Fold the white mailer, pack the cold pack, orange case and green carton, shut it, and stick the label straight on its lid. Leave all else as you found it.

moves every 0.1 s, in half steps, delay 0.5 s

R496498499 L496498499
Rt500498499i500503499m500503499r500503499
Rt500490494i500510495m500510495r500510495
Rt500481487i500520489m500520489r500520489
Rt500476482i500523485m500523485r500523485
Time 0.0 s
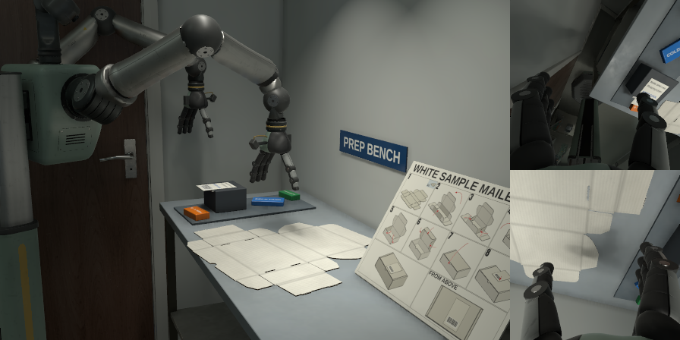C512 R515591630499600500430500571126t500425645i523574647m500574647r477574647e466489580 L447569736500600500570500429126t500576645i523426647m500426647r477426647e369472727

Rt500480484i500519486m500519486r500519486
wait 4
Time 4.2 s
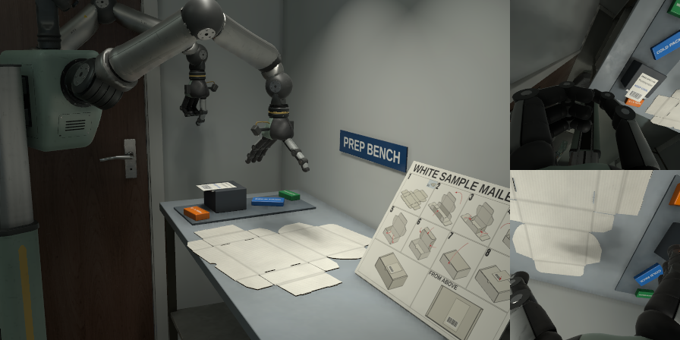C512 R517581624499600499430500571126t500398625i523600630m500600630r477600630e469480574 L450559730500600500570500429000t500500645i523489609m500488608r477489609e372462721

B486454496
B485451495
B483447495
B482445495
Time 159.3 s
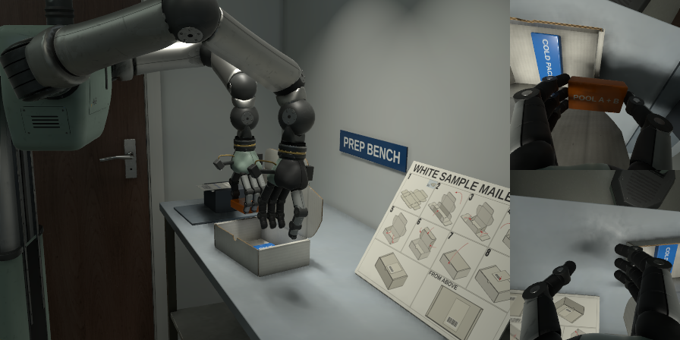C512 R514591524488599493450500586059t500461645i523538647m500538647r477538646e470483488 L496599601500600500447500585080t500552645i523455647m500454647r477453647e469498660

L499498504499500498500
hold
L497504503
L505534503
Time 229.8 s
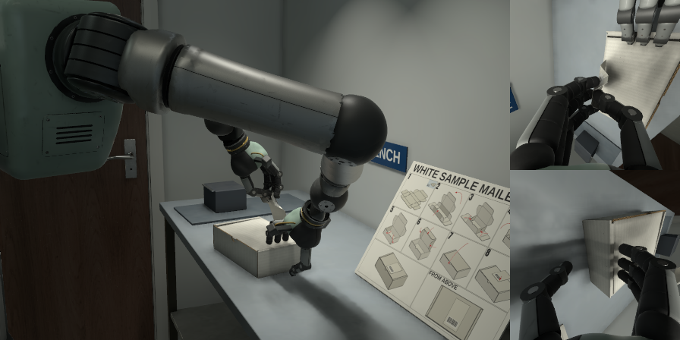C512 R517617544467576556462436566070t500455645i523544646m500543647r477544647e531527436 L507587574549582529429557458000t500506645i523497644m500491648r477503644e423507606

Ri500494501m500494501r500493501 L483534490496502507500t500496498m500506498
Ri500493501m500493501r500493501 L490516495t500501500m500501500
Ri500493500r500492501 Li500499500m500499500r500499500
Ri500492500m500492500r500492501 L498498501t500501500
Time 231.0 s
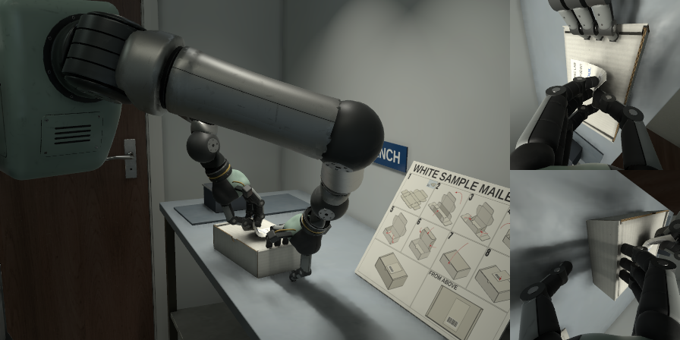C512 R517618544467575557462434564072t500455645i523545647m500545647r477545647e531528436 L497601569546585526427553458000t500507645i523496644m500490648r477501644e422515605

Rm500491500r500491500 L503500503493500512500t500506499i500496500m500496499r500495500
L510502507482500530500t500506499i500495500m500495499r500494500
Rr500490500 L515506510474500545500t500506499i500495500m500495500r500494500
L517510510471500550500t500508500i500493500m500493500r500492500
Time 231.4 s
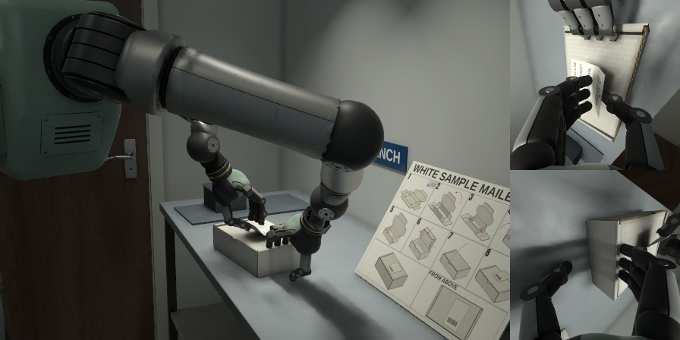C512 R517618544467575557462434564071t500455645i523544646m500544647r477544647e531528436 L497601569546585526427553458017t500519645i523486647m500485647r477487646e422515605

Rm500492499 L516514506471500550500i500494500e561484451
L512516505471500550500t500508500i500492500m500492500r500492500e576466432
L509514504472500546500e582470418
L505512503478500538500t500506500i500495500m500495500r500495500e576490411
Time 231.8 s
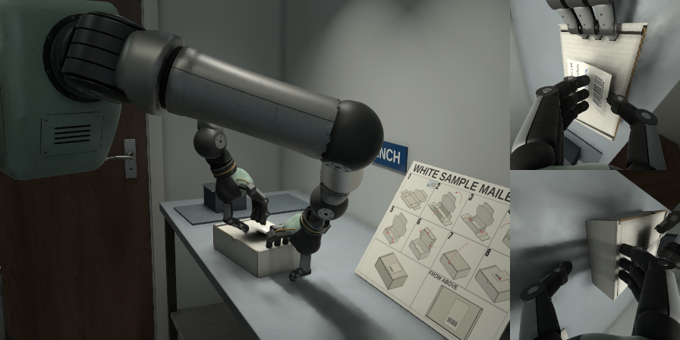C512 R517618544467575557462434564070t500455645i523543647m500543647r477544646e531528436 L498602570533593519420538454026t500525644i523482646m500482646r477482646e425513603

L500508500484500525500t500506500i500495500m500495500r500495500e553498426
Rm500492500r500490500 L493504496t500509501i500491501m500491501r500491501e522498467
L488504493500500500500t500506501i500491501e499494502
L486504494503500495500i500488501m500488501r500488501e487492518
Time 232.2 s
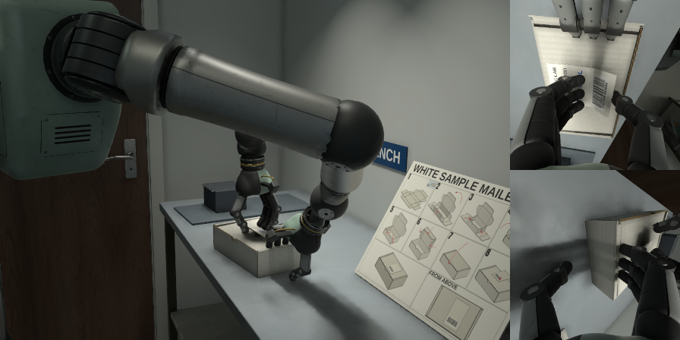C512 R517618544467575557461434564070t500455645i523543647m500543646r477543646e531528436 L500606571492600495414491450043t500534644i523473646m500473646r477473646e440508590

L486504494t500499500i500490500m500489500e488494516
Re501496512 L486506494501498498500t500502500i500487500m500487500r500487500e488498516
L488506495501498498500t500505500i500485500m500484500r500484500
Li500486500m500486500r500486500
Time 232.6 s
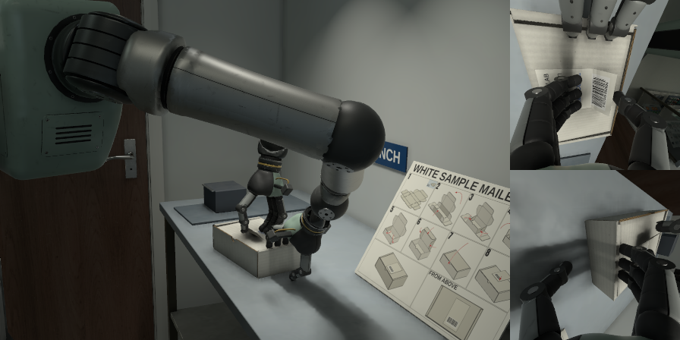C512 R517618544467575557461434564070t500455645i523543647m500543646r477543646e531528436 L500606571482598489415479451054t500540645i523469646m500469646r477469646e446506583

Rr500490500 Lt500504500m500488500r500488500
Li500491500
Li500494500m500494500r500493500
Li500496500r500495500
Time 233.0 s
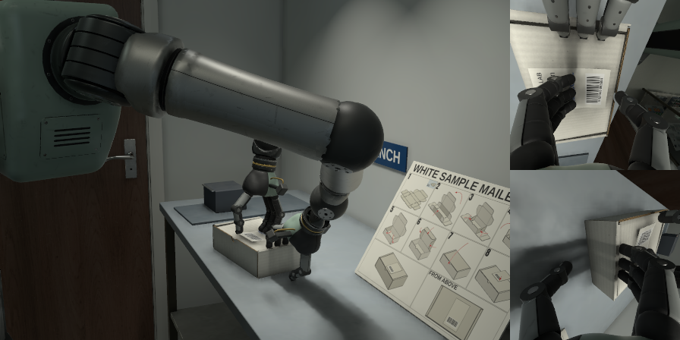C512 R517618544467575557462434564070t500455645i523543647m500543646r477543647e531527436 L498606569484598491415482450064t500541645i523459646m500459646r477460646e443504587

Li500497500m500496500r500496500
L493508498t500499500i500501500m500501500r500501500
L479508485498500501500
Ri500494499m500493500 L463506473t500495500i500503500m500503500r500503500
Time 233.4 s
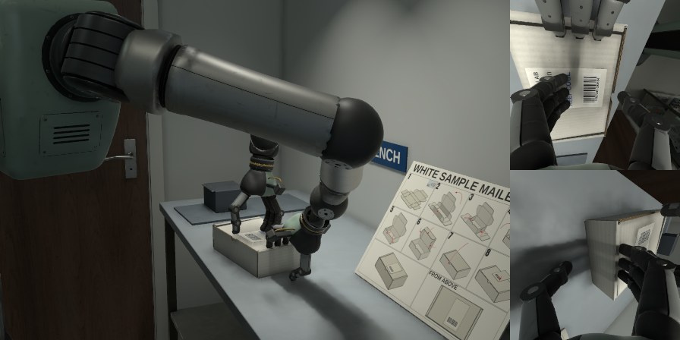C512 R517618544467575558462434564070t500455645i523543647m500543646r477543646e531528436 L497605569485599491415483450075t500545645i523452646m500452646r477452646e442504587

L455506467t500492500i500505501m500506501r500506501
L454506470t500492500i500505501r500506501
L454506472t500490499i500507500m500507500r500508500
Ri500494500 L461502480t500494499r500508500
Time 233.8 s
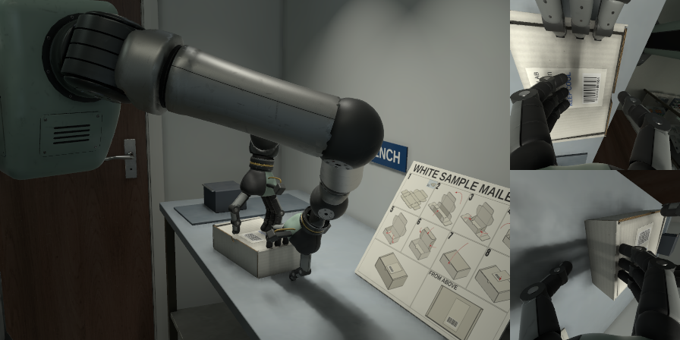C512 R517618544467575558462434564070t500455645i523543647m500543646r477543646e531527436 L497606569486599492415484450076t500545645i523451646m500451646r477452646e441504589

L477490498t500491499i500508500m500507500r500509500
L496488514t500491499i500508500m500508500r500508500
L509504522t500491499i500507500m500508500r500508500
L517518524t500505501i500504500m500504500r500503500
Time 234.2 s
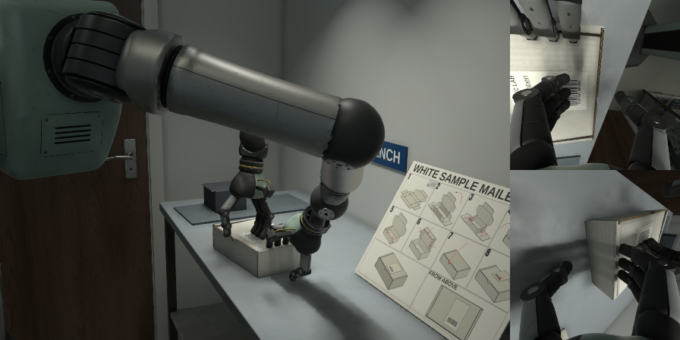C512 R517618544467575558462434564070t500455645i523543646m500543646r477543646e531527436 L488606562486599492415484450062t500537645i523456647m500457647r477456646e437505594

L530512525r500501500
L541502528e526494469
L548500528e532494461
L548500528r500498501e536504460
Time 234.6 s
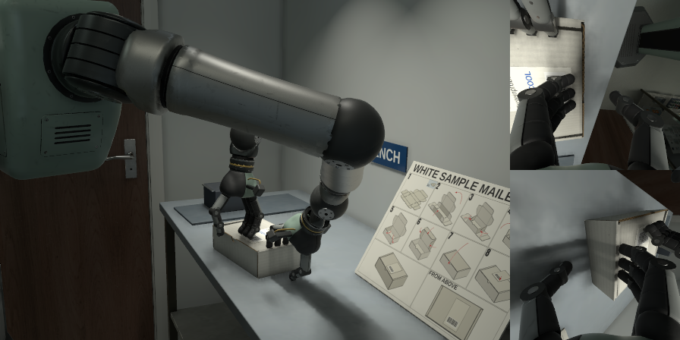C512 R517618544467575558462434564070t500455645i523543646m500543646r477543646e531527436 L486605563485598491415483450047t500529644i523464647m500464647r477465646e435504595

Rm500493501 L546502528i500498500
L546502528m500497500r500497501
Ri500495500r500489500 L546504528m500497501
Rm500493500 L539498520r500495501
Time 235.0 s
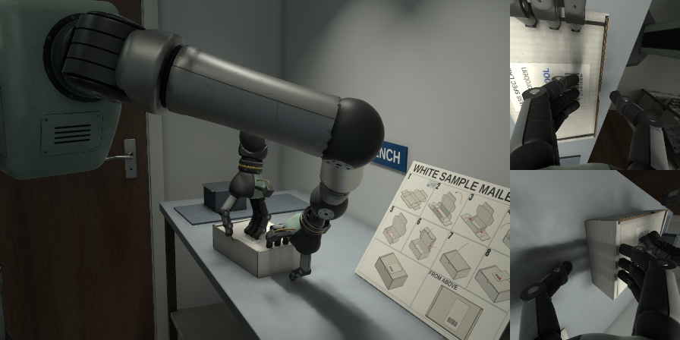C512 R517618544467575558462434564070t500455645i523543646m500543646r477543646e531527436 L493606569485598491415482450048t500534645i523468646m500468646r477468646e440504590

L520488505i500497501m500496501
L503486489i500499501m500496501r500495501
Ri500494501 L490502480m500499500r500499500
L479516477i500501500m500501500r500501500
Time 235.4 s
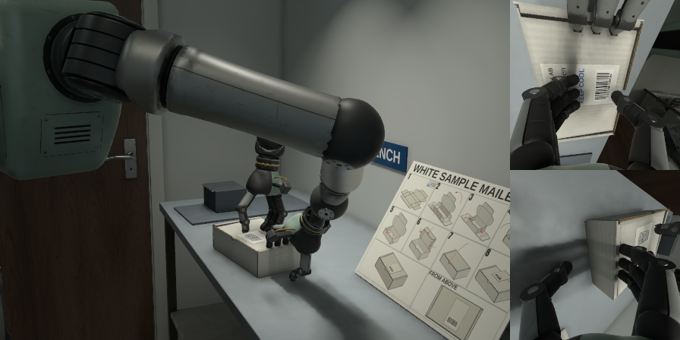C512 R517618544467575558462434564070t500455645i523543646m500543647r477543647e531527436 L505606575485598491415482450048t500535645i523468646m500469646r477470646e448506580

L470514477r500502499
Rm500493499 L462508478m500502500r500502500
Ri500495500 L458506479
Ri500495499 L463504482
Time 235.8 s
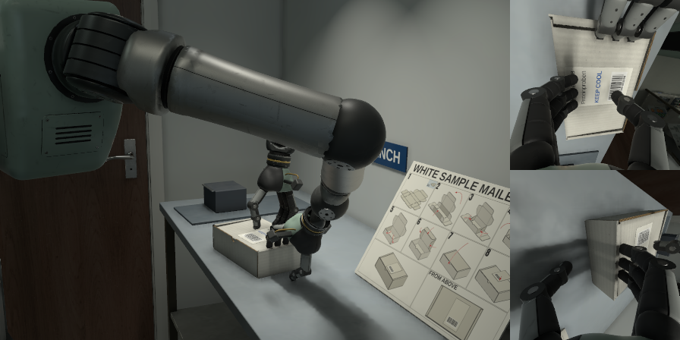C512 R517618544467575558462434564070t500455645i523543646m500543647r477543647e531527436 L508604575485598491415482450052t500535645i523466647m500465647r477465647e449506577

L478504490m500501500r500501500
hold
hold
L496492499e507488496
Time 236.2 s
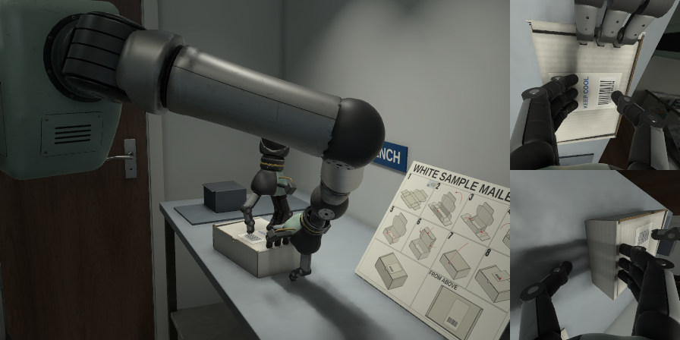C512 R517618544467575557462434564070t500455645i523543647m500543647r477543647e531527436 L502606570486599491415484450051t500535645i523467647m500466647r477466646e444506585

R498512494 L496480499500500500500e502474499
R497502497 L496468499503500495500e493464510
R495488497 L491464498506500492500e484466523
R493462498493500498500 L479450500508502485500e464460540
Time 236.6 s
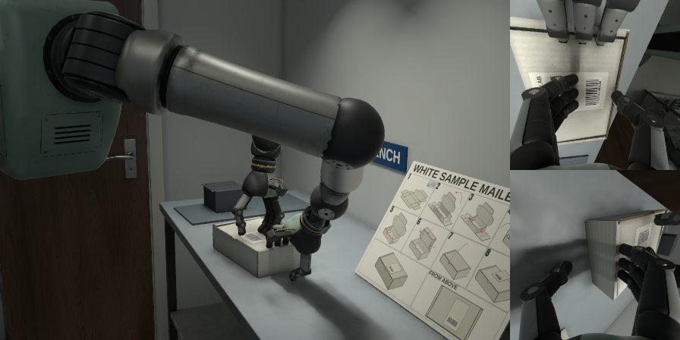C512 R517618544467575558462434564070t500455645i523543647m500543646r477543647e531527436 L499606568486599491415483450050t500535645i523467647m500467647r477467646e443506587

R491438492493500496500i500502500m500499500r500494500 L463438500510506483500t500502500i500498500m500498500r500498500
R488424472487500491500t500496499i500508500m500509500r500507500 L442436515506516486500t500505500i500495500m500494500r500494500
R481426449480500487500t500492499i500512500m500513500r500516500 L424444526504530491500t500509500i500492500m500491500r500491500
R481428441475500484500t500490500i500513500m500515500r500519500 L420448532502536493500t500511500i500489500m500489500r500489500
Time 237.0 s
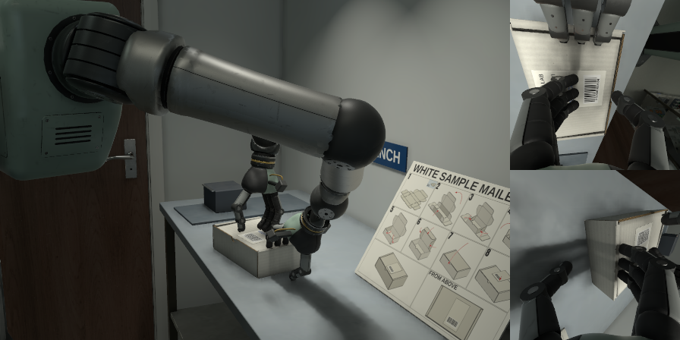C512 R517617544467575557462434565068t500455645i523541646m500541646r477541647e531527436 L498602568488599493415486450050t500535645i523467647m500467647r477468646e441499589

R482428439473500485500t500488500i500512500m500514500r500517500 L420448534503538495500t500512500i500488500m500489500r500488500e421456544
R483430436473500485500t500488500i500512500m500513500r500514499 L420450534501538496500t500512500i500488500m500488500r500488500e418458539
R485436440473500487500t500488500i500512500m500512500r500513499 L425454530501534496500t500513500i500488500m500488500r500488500
R489458464483500490500t500487500i500512500m500511500r500512500 L451470518501522498500t500513500i500489500m500488500r500489500
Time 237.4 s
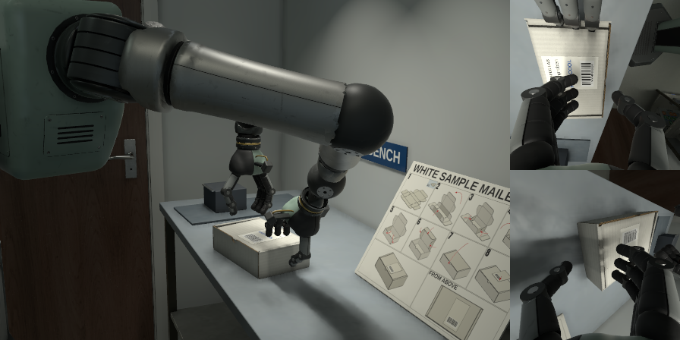C512 R516604540471581551459441570070t500454645i523543646m500542646r477537647e533518431 L490590570498600499410498457055t500537645i523464647m500464647r477464646e427489602

R494484487t500487500i500511500m500509500r500512500 Lt500513500i500489500m500489500r500489500
Rt500491501i500510500m500510500r500506501 L500500500t500511500i500489500m500489500r500489500
Rr500506500 Lt500513500i500488500m500489500r500489500
Rt500496500i500502500 Li500491500m500489500
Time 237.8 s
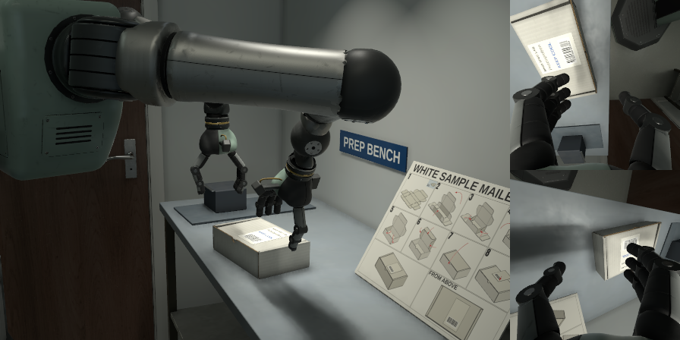C512 R513590526481592535454460579100t500441645i523558647m500559647r477558647e534507429 L473579577503600500401503484082t500550645i523450647m500451647r477450647e408480611

Lt500510500i500492500m500492500r500491500
R493498498 L493498498r500494500
R492498500 L494498500
hold
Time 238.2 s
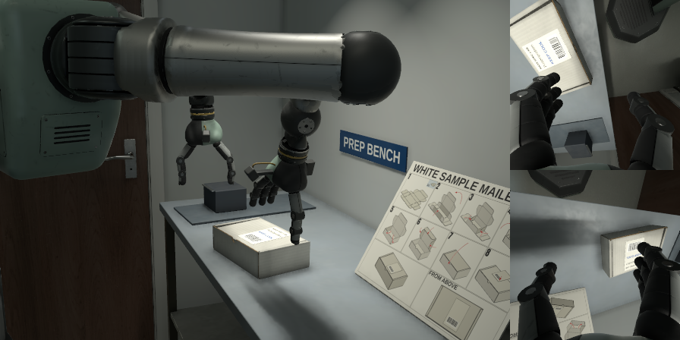C512 R512586523483594530453466581126t500427645i523573647m500572647r477571647e534505430 L469576579504600500400504491110t500564645i523436647m500436647r477437647e406480612

hold
R499498498 L498500499
hold
hold
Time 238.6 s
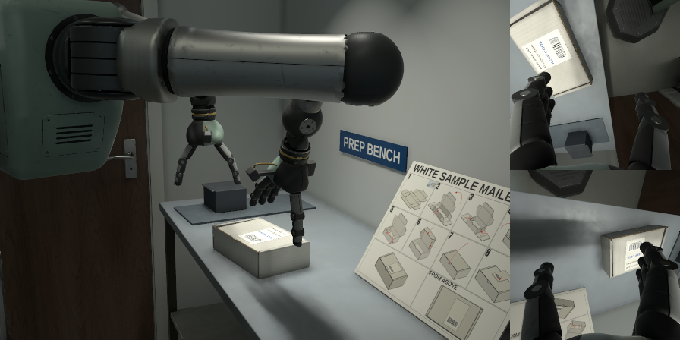C512 R511586523483594530453466581126t500424645i523574647m500574647r477574647e534505430 L469576579504600500400504491126t500575645i523426647m500426647r477426647e406480612

hold
hold
hold
hold
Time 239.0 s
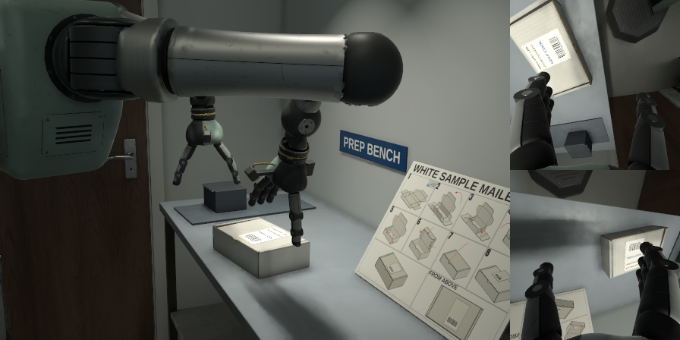C512 R512586523483594530453466581126t500424645i523574647m500574647r477574647e534505430 L469576579503600500400503491126t500576645i523426647m500426647r477426647e406480612

hold
hold
hold
hold
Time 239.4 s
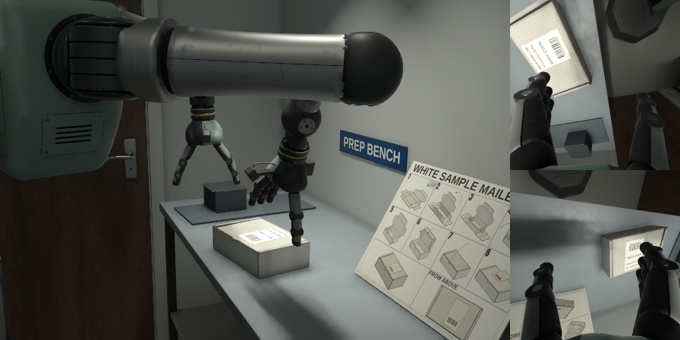C512 R512586523483594530453466581126t500424645i523574647m500574647r477574647e534505430 L469576579503600500400503491126t500576645i523426647m500426647r477426647e406480612

hold
hold
hold
hold
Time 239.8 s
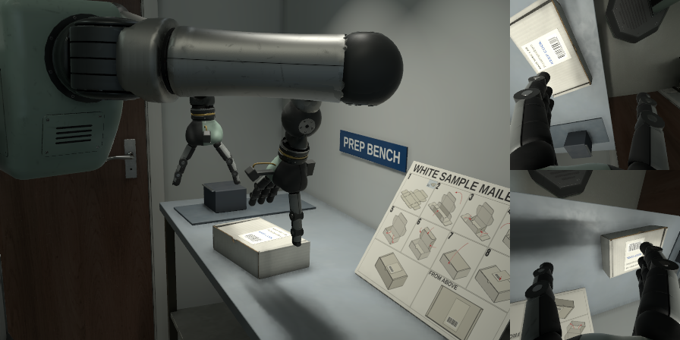C512 R512586523483594530453466581126t500424645i523574647m500574647r477574647e534505430 L469576579503600500400503491126t500576645i523426647m500426647r477426647e406480612

done
